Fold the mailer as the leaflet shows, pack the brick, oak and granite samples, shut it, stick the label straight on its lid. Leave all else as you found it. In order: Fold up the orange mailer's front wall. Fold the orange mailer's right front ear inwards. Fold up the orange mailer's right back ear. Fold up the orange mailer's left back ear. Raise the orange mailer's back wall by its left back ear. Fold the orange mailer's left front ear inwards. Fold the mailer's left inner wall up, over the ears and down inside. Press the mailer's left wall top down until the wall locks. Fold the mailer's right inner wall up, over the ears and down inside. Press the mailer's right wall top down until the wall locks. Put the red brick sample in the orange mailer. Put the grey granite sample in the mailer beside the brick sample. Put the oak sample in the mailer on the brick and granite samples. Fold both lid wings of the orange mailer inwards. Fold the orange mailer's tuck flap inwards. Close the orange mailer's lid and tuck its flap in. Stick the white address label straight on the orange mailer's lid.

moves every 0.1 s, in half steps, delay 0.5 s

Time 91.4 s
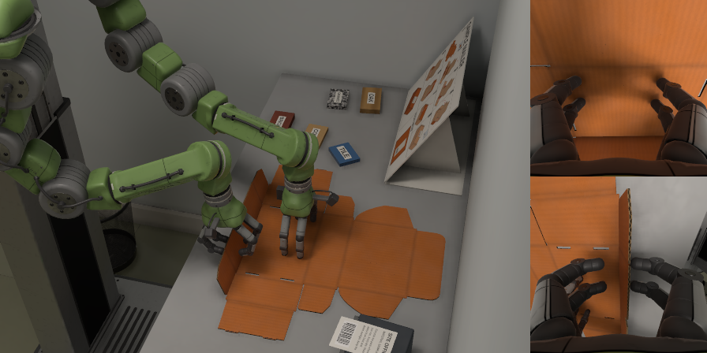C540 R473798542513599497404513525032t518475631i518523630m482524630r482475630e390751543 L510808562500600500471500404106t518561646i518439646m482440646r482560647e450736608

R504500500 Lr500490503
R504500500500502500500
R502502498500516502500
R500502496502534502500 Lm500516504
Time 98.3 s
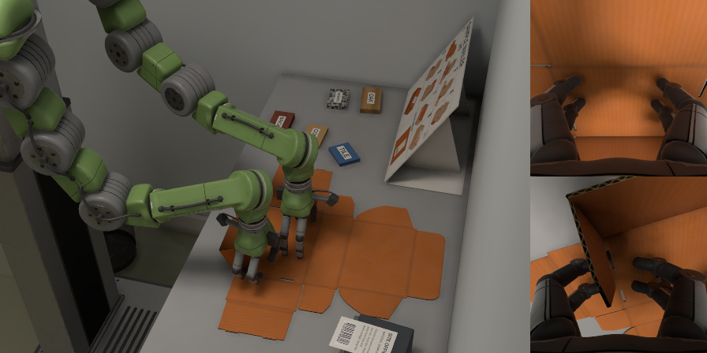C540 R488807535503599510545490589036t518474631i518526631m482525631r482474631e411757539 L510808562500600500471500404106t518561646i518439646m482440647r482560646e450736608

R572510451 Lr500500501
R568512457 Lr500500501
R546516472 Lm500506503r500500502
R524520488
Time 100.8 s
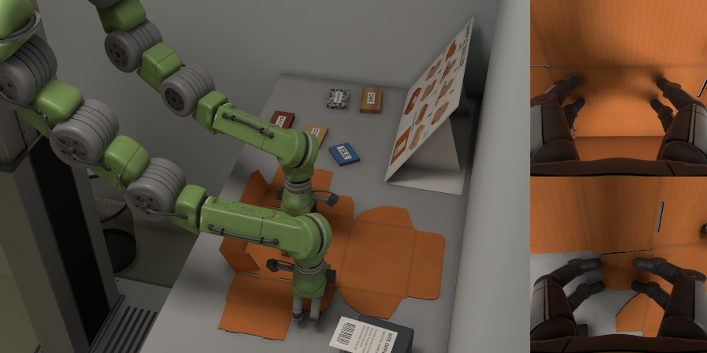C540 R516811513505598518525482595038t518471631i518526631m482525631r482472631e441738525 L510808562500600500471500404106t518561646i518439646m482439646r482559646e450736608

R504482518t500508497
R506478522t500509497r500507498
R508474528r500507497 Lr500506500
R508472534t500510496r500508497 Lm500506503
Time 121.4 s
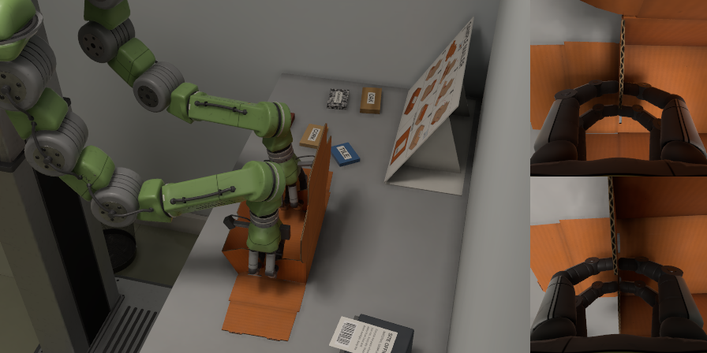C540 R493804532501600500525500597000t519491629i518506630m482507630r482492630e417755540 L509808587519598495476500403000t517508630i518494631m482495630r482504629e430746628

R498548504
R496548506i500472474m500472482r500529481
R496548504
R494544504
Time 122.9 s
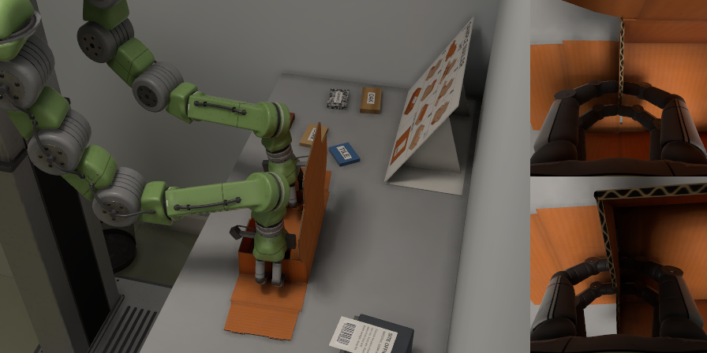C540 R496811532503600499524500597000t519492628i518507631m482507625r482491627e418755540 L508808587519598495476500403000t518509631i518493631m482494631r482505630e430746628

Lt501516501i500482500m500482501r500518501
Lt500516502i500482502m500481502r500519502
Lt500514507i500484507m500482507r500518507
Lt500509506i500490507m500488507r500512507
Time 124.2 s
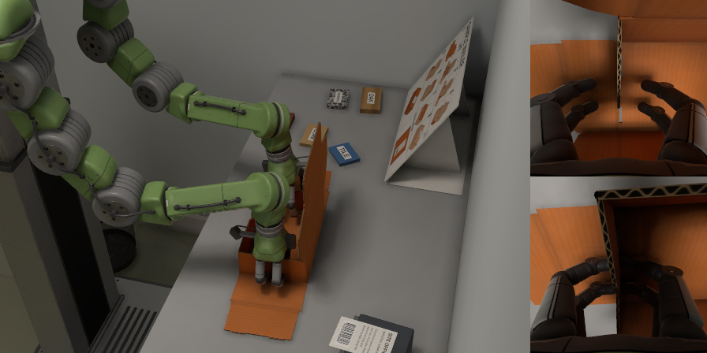C540 R496811532503600499524500597000t519492628i518507631m482507625r482491627e418755540 L508808587519598495475500403059t518537638i518462638m482462638r482537638e430746628

L506412510
Re500500500 L504410512502520502500e504480502
L496432514504548502500e502488504
L492458516504568504500e500492508
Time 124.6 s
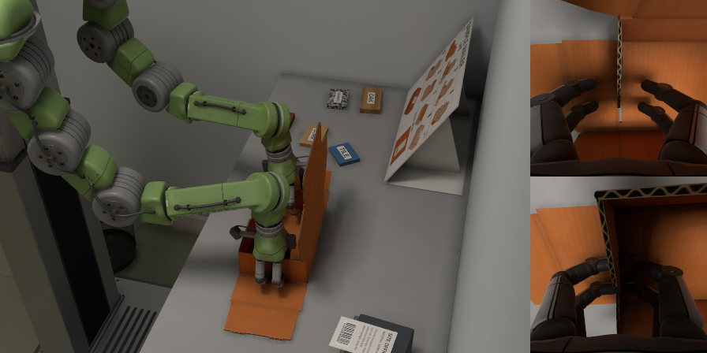C540 R496811532503600499524500597000t519492628i518507631m482507625r482491627e418755540 L508807587519598495475500403059t518537638i518462638m482462638r482537638e430746628

L488478516504574504500e500496508
L488488514502576504500e502500506
L488494510502576504500e504500506
L488496512504574502500e502500504
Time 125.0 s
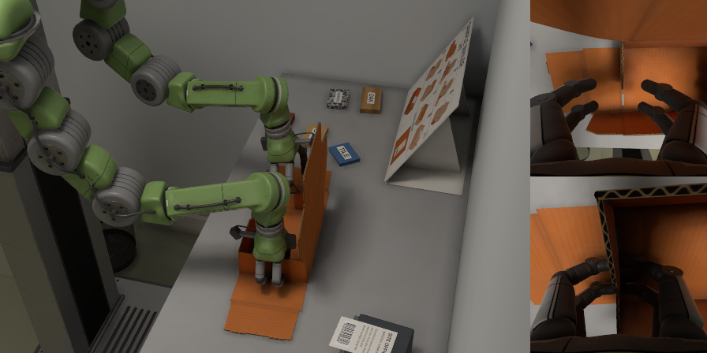C540 R496811532503600499524500597000t519492628i518507631m482507625r482491627e418755540 L508790589519598494469500405059t518537638i518462638m482462638r482537638e430742628

L488498510504574500500e500502504
Re500502500 L486500510502574500500e500506504
L484502508500574498500
L484502508498574494500
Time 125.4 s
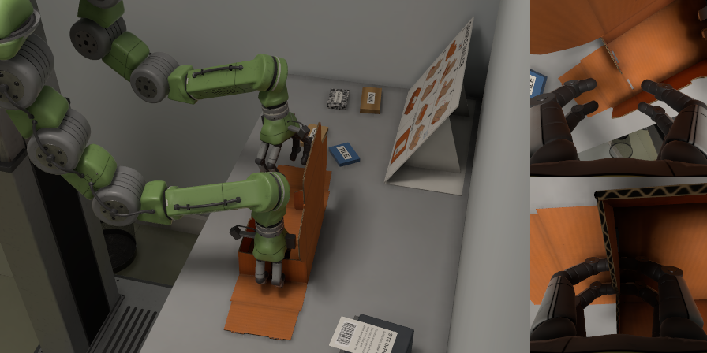C540 R496811532503600499524500597000t519492628i518507631m482507625r482491627e418755540 L504783592513598487425501433059t518537638i518462638m482462638r482537638e429741630

L482504508498574492500
L482504506496574490500
L480504504492574490500
L478508504490574488500
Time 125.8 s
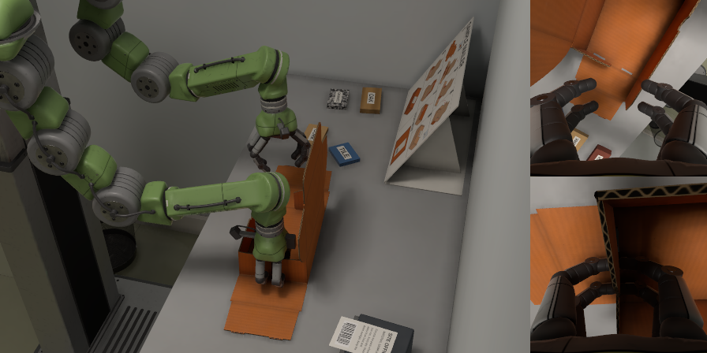C540 R496811532503600499524500597000t519492628i518507631m482507625r482491627e418755540 L500782595505599484401503483059t518537638i518462638m482462638r482537638e429742631

L478508502488572484500
Re500500500 L476510500486570484500e474526512
L476510500486570484500
L478510500484570482500
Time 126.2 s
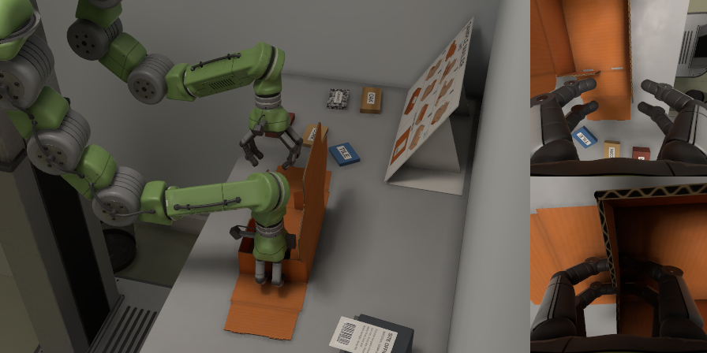C540 R496811532503600499524500597000t519492628i518507631m482507625r482491627e418755540 L495782596502598480408510538059t518537638i518462638m482462638r482537638e426744633

L476514502484572482500
L476520502484572482500
L478530500484570484500
L484542498488554488500
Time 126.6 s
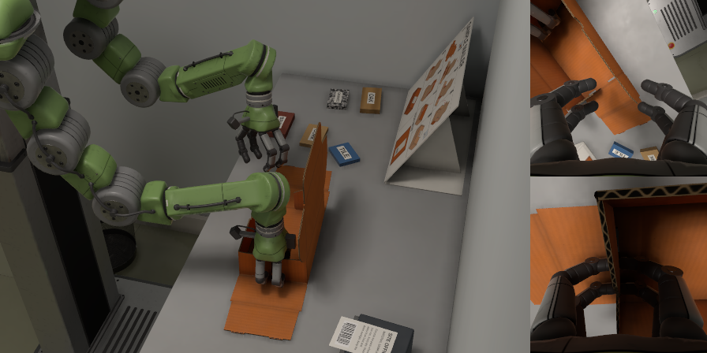C540 R496811532503600499524500597000t519492628i518507631m482507625r482491627e418755540 L488783597500595469448526581059t518537638i518462638m482462638r482537638e419749636

L494552498494528494500
L500546500
L504524500
L504508498502500500500
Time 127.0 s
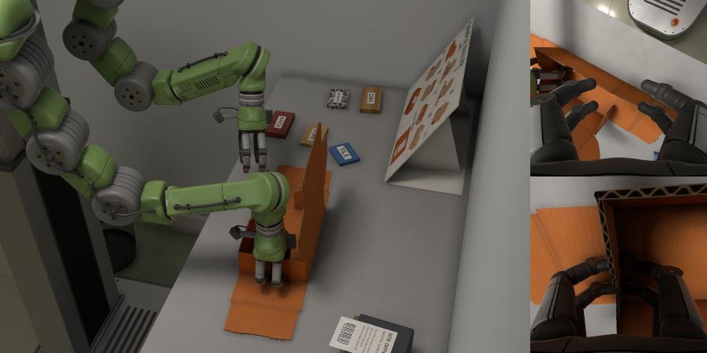C540 R496811532504600499524500597000t519492628i518507631m482507625r482491627e418755540 L483785597496592461494539592059t518537638i518462638m482462638r482537638e415752637

L504502498
hold
L514502500
L530504500
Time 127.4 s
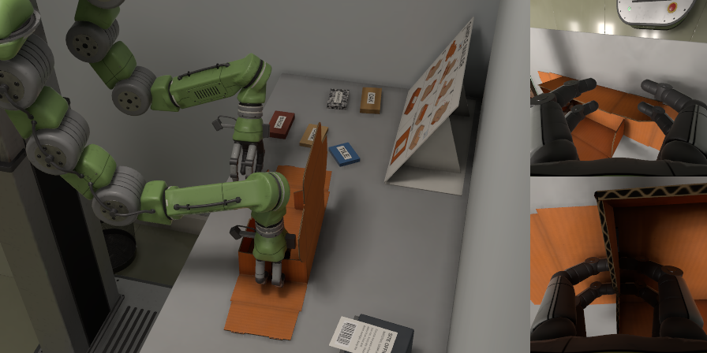C540 R496811532504600499524500597000t519492628i518507631m482507625r482491627e418755540 L480794597490590457519544588059t518537638i518462638m482462638r482537638e413755638

L542504496
L544504492
L544502486
L546502480
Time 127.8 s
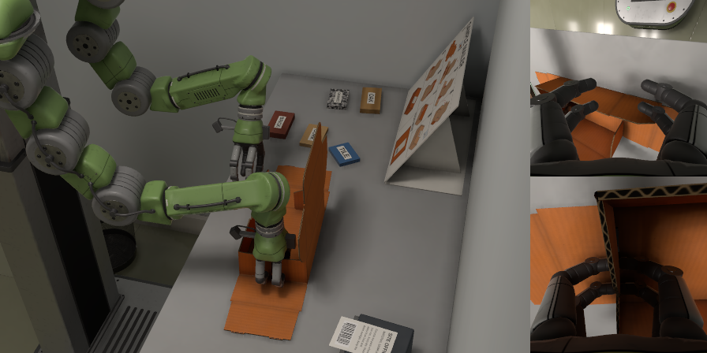C540 R496811532504600499524500597000t519492628i518507631m482507625r482491627e418755540 L480795597490590458520544588059t518537638i518462638m482462638r482537638e414755638

L544502470
L540502460
L530502454
L520502452
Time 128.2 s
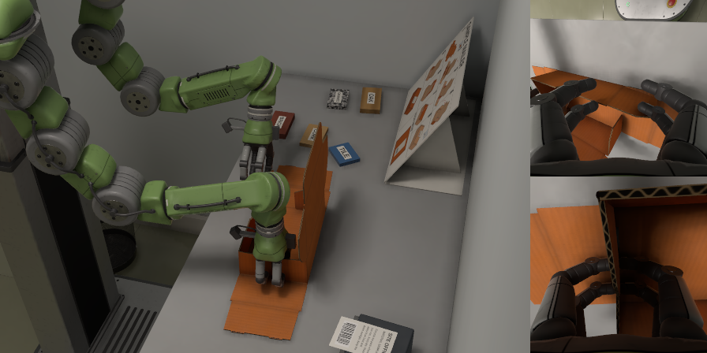C540 R496811532504600499525500597000t519492628i518507631m482507625r482491627e418755540 L487795597490590457519544588059t518537638i518462638m482462638r482537638e420755636

L512502458
L508502468
L508500470
L510500466498500500500
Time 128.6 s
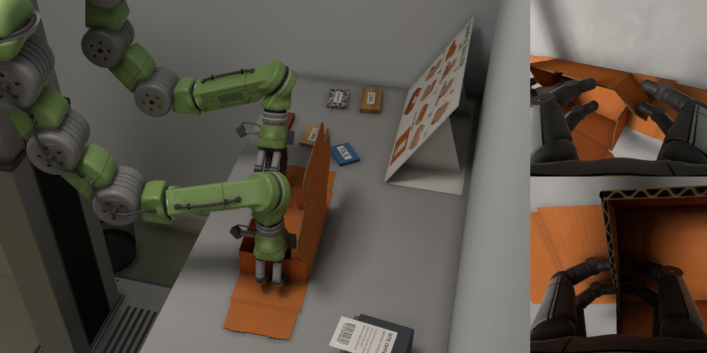C540 R496811532504600499525500597000t519492628i518506631m482507625r482491627e418755540 L496795590490590458519543588059t518537638i518462638m482462638r482538638e430754633

L508502458
L502504458t500494500
L492502460t500495500
L484502466t500495500
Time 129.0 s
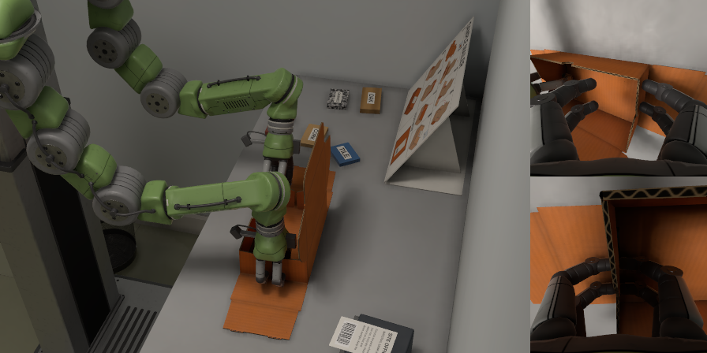C540 R496811532504600499525500597000t519492628i518506631m482507625r482491627e418755540 L498795583490590458519543588060t518539638i518462638m482462638r482539638e432753631

L486502476
Lt500498499
L506502506
L520502526t500500499
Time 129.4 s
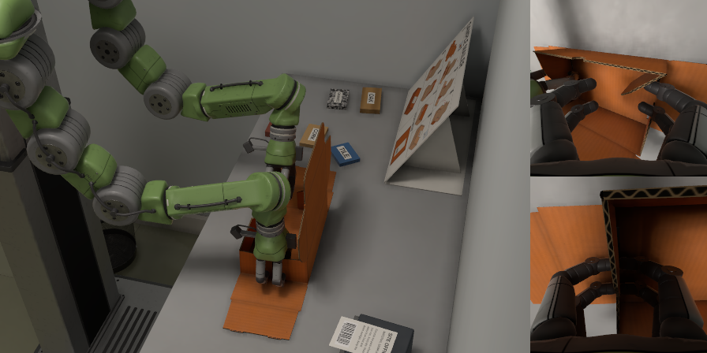C540 R496811532504600499525500597000t519492628i518506631m482507625r482491627e418755540 L498795575490590458520543588060t518539639i518462638m482462638r482538638e435753628

L524490546502500500500t500498495i500505492m500505493r500495493
L522468560504500500500t500497494i500510492e506496512
L523464568510500498500i500504494m500505494r500496494e512492510
L535478574520500496500t500502502i500504498m500505497r500496497e522486504
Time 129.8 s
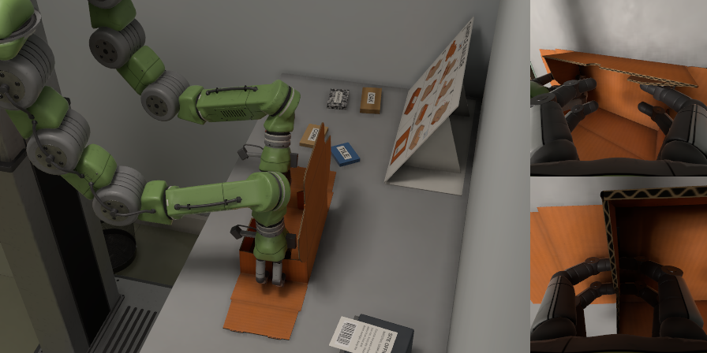C540 R496811532504600499525500597000t519492628i518506631m482507625r482491627e418755540 L496795571490590458520544588057t518536638i518462638m482462638r482538638e433753628

L545490576526500496500t500504505m500501500r500499500e530486502
L547498578526500496500t500496501i500511497m500509497r500491497
L545508578524500496500t500499498i500501500m500502500r500498500
L539522580520500496500t500495494r500498500
